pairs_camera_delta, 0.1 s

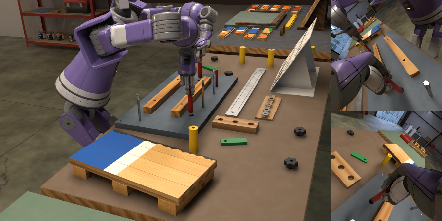R 98 -78 1544, 6 91 42, -16 42 -89, 10, tips 15 34 124, 24 57 125, 6 60 125, -10 44 55. L 163 -248 1901, 5 91 42, 41 -40 82, 10, tips 15 -33 124, 24 -56 126, 6 -60 125, -10 -43 55. Base. Camera 716, -5 -91 -42

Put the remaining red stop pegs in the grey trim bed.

R: position x=+1 y=+2 z=+1 rotation rx=+0.3 ry=-0.1 rz=+0.1 grip=-10 thumb thumb_x=+1 thumb_y=+17 thumb_z=-6 index index_x=-2 index_y=-8 index_z=-3 middle middle_x=+0 middle_y=-11 middle_z=-5 ring ring_x=+0 ring_y=+0 ring_z=+0 | L: position x=+0 y=+2 z=+0 rotation rx=+0.0 ry=-0.1 rz=+0.2 grip=-10 thumb thumb_x=+1 thumb_y=-16 thumb_z=-5 index index_x=-2 index_y=+8 index_z=-3 middle middle_x=+0 middle_y=+9 middle_z=-4 ring ring_x=+0 ring_y=+0 ring_z=+0 | base forward=+0 left=+0 turn_left=+0.0
